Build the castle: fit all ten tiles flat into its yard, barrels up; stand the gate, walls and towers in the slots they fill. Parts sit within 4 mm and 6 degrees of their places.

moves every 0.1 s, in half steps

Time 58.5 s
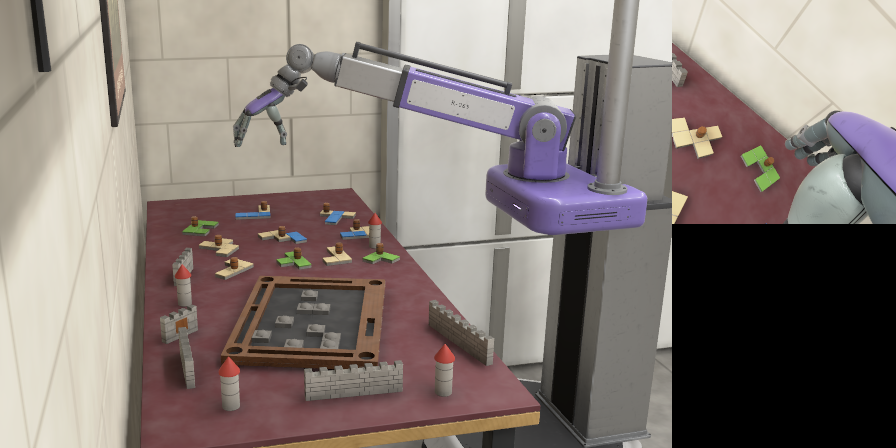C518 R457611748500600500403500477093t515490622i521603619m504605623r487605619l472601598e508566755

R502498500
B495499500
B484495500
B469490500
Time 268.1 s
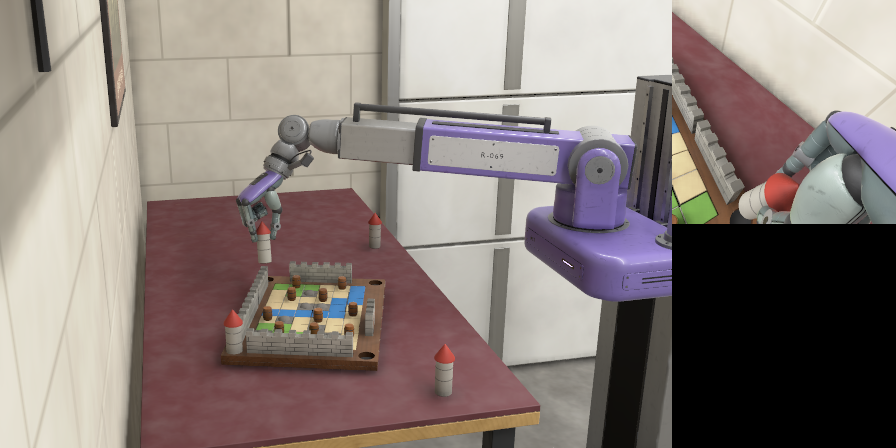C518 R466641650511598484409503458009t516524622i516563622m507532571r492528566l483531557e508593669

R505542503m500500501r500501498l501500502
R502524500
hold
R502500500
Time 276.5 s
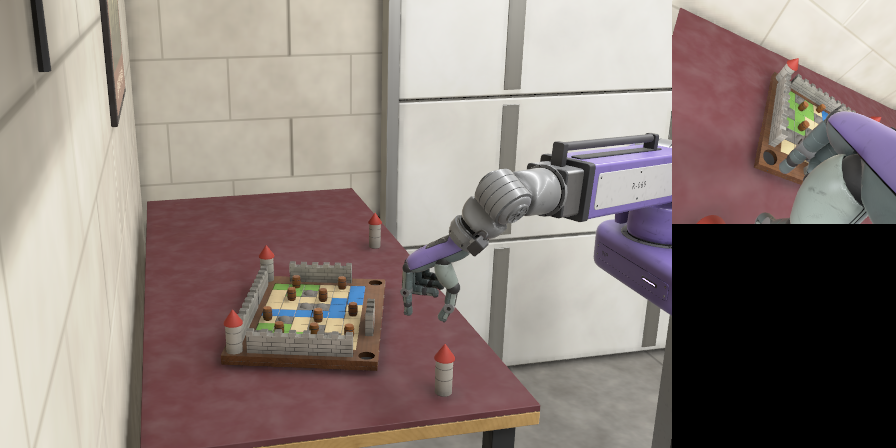C518 R542637547500600500409500542022t515519622i515576623m506536586r491531578l482532570e588589555

R537518455500520500500
R523520473500512500500
R511514488499506498500
hold
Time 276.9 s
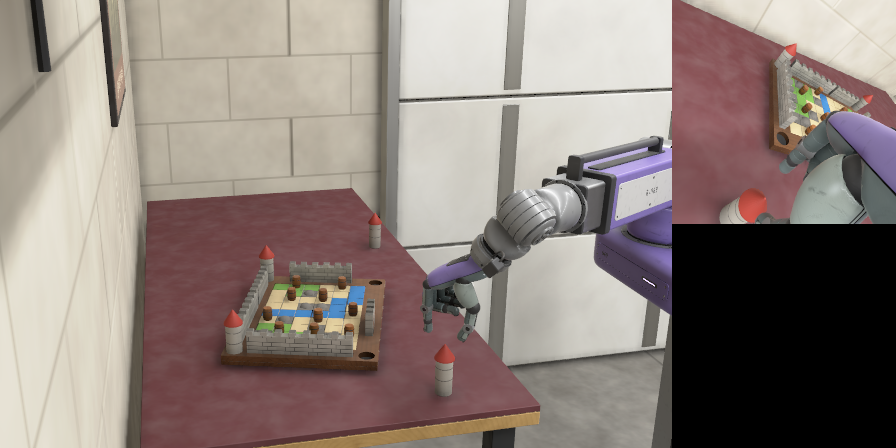C518 R548641540499600500414499552022t515519622i515576623m506536586r491532578l482532570e591592547

hold
R501498502500500500500
hold
hold
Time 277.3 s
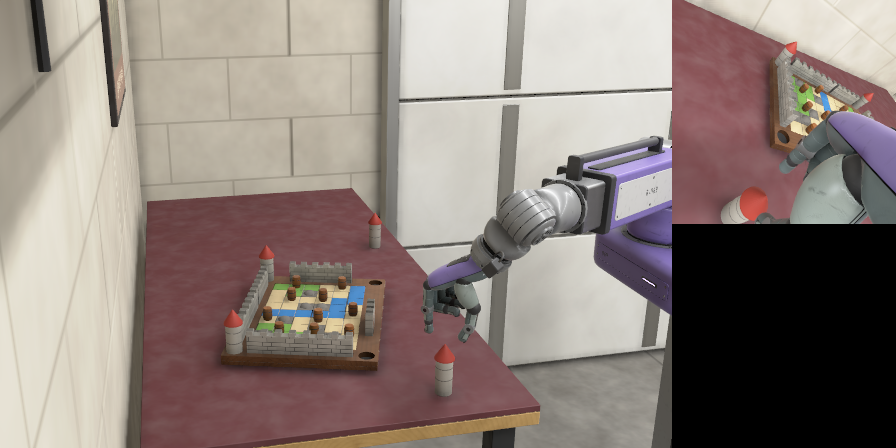C518 R548641540500600500415500552022t515519622i515576623m506536586r491532578l482532570e591592547

R500522502
R499544504
R499544504
R501532502
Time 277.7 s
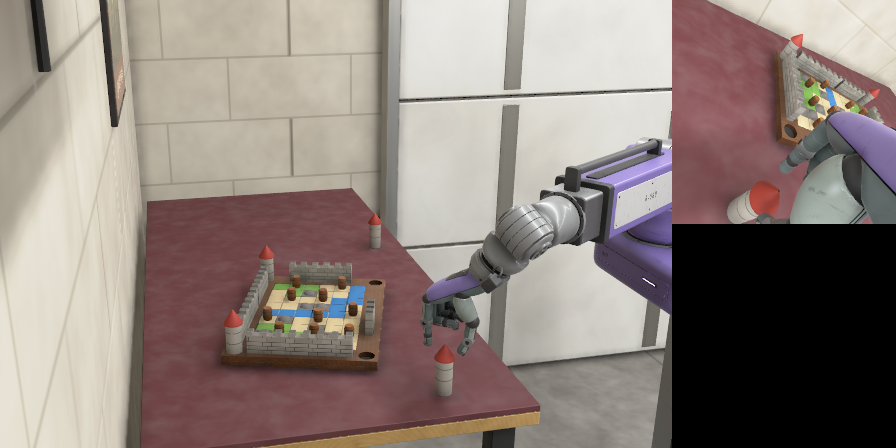C518 R548648540500600500415500552022t515519622i515576623m506536586r491532578l482532570e591598547

R501526502
R501526502t500501500i500496500
R500522502t500505500i500493500
R500516502i500493500
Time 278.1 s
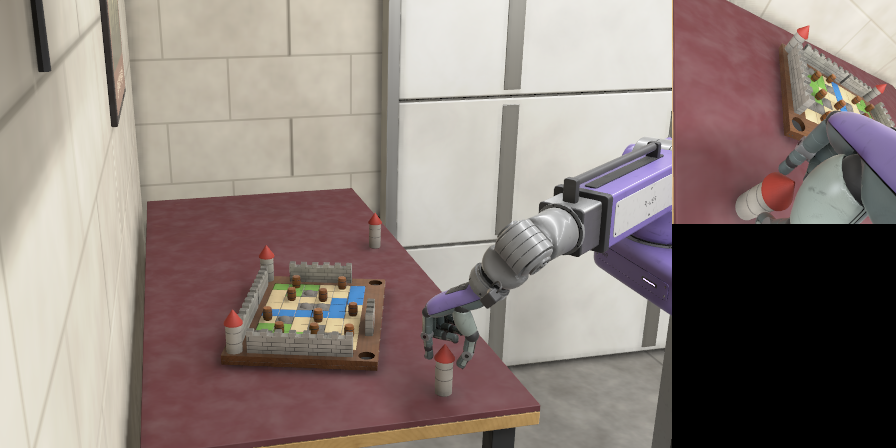C518 R548653540500600500415500552020t515520622i516573623m506536586r491532578l482532570e591602547

R500508502i500492499
Rt500504500i500493499
Rt500504500
Rt500504500i500499500
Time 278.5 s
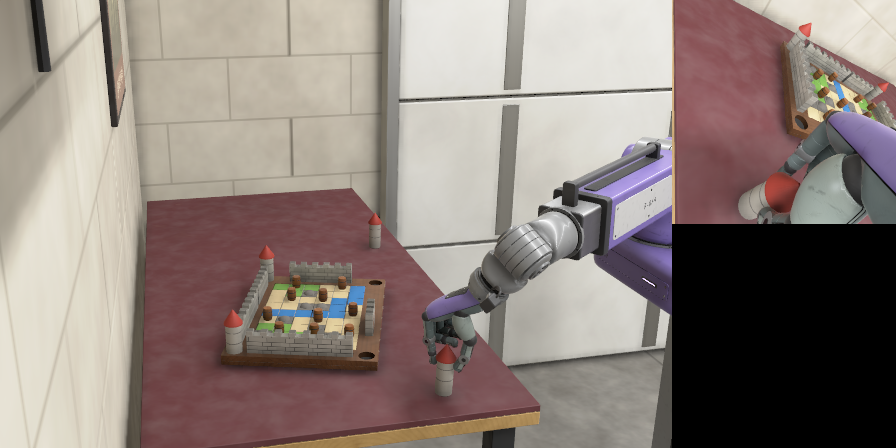C518 R548655540500600500415500552012t515524622i515565622m506536586r491532578l482532570e591603547

Rt500504499
Rt500508498i501494499m500499497r500499496l501499497
Rt501512496i502488497m500498496
Rm500498496r500499496l502499496
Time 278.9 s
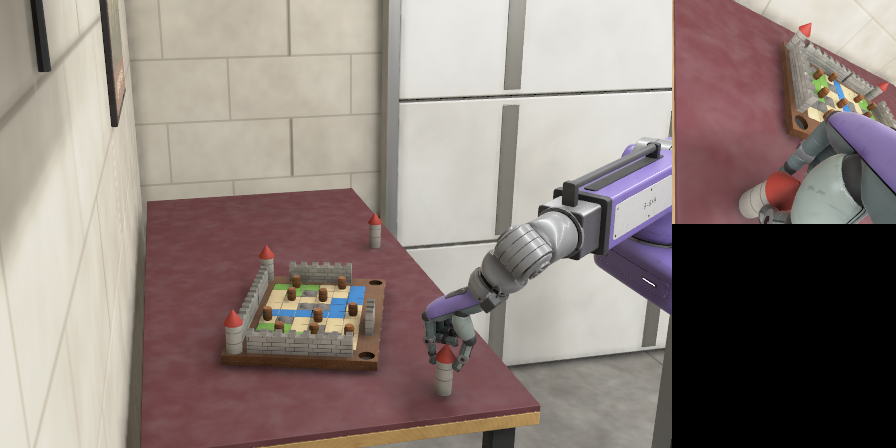C518 R548655540500600500415500552009t515526622i516565622m506535584r491531576l482531568e591603547

Rt501513496i501487497m500498496r500499496l502500496
R501494502t501511497i501490498m500498496r500499496l502500496
R501486502t501510498i501492499m500499496r500499496l501499496
R497476505498504500500t501509498m500499496r500499496l500499496
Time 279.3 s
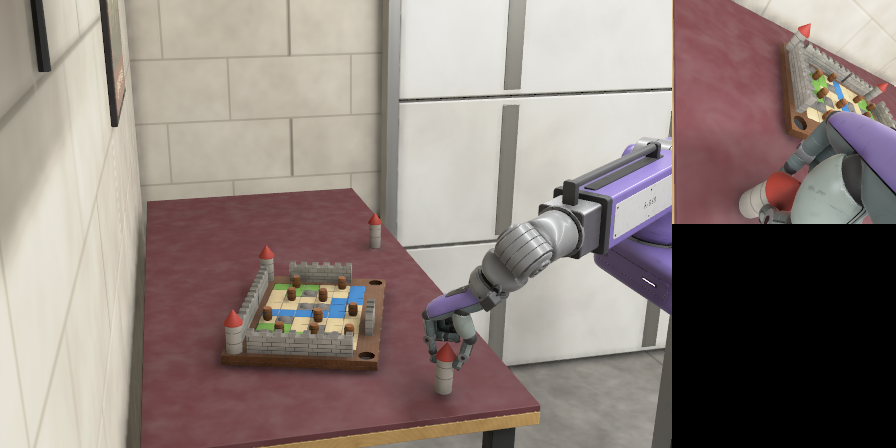C518 R548654540500600500415500552008t515526622i515565622m506533580r492530572l484531563e591602547

R489468510496510501500t501508498i501493499m501499496r500499496l500499496
R476466521493518503500m501499496r500499496
R461466536493526504500t501508498i501494499m500499496r500499496l501501498
R447470549490532506500m500499496r500500496
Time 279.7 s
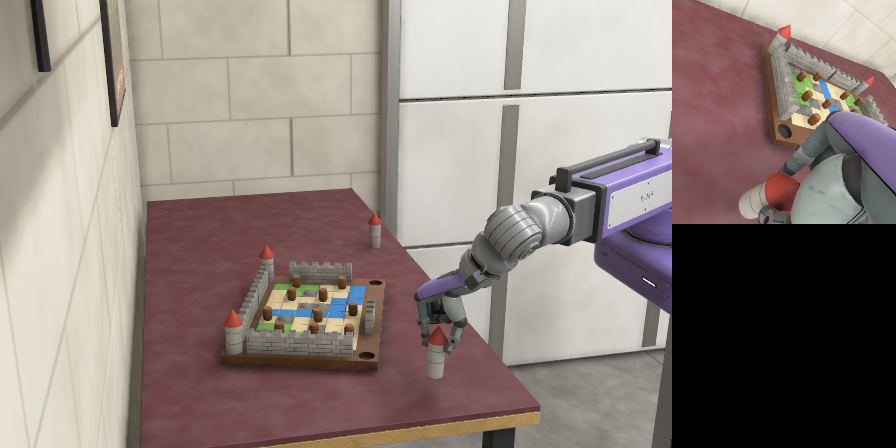C518 R543647544498600496421501562008t515525622i516565623m507532575r492528568l483530559e587597549

R440474554490534506500m500500497
R435478557490534508500r500500497
R433482556492536508500
R438488555492534508500
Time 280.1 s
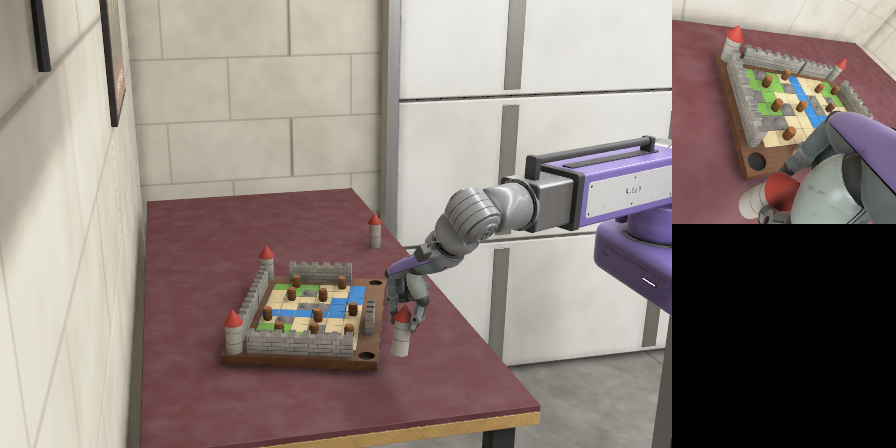C518 R530643554492599490438503579008t515525622i516565623m507532572r492529566l484531557e574594555

R445494551491534510500
R455504541494530509500
R471514528496522507500
R484520517497514505500
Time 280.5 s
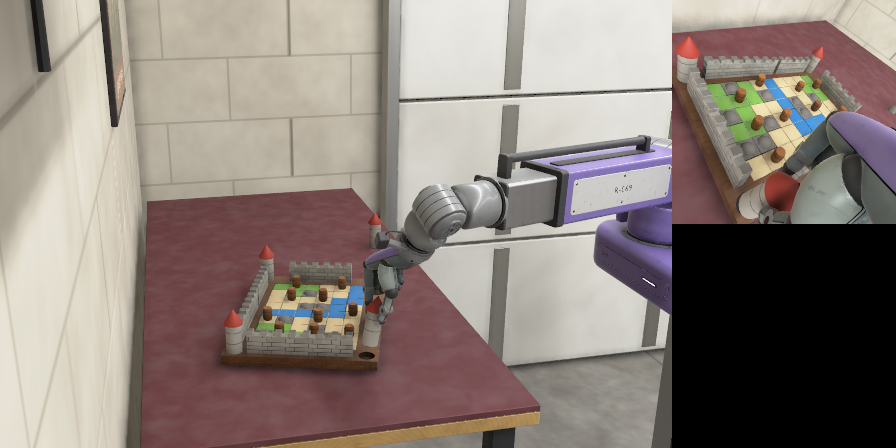C518 R521643562485598488454504589008t515525622i516565623m507532572r492528566l484531557e565595559

R494522509
R499516504
Rt501508498i500495499r500501498l500500502
hold
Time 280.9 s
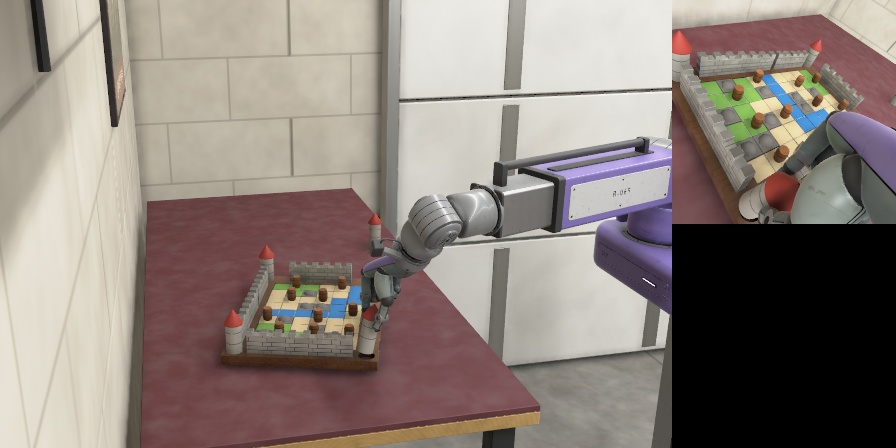C518 R519647563483598487458504591008t515525622i516565623m507532572r492529566l484531557e564598559

hold
hold
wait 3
R501504504
R501510506498500501500
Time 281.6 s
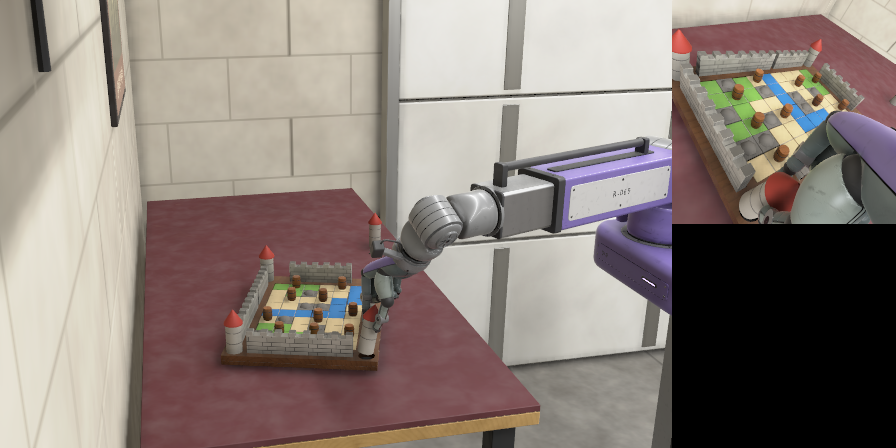C518 R519648563483598487458504591008t515525622i515565623m507532572r492529566l483531558e565598559

R501510506
R501508504
R505504505
R509502506500500498500
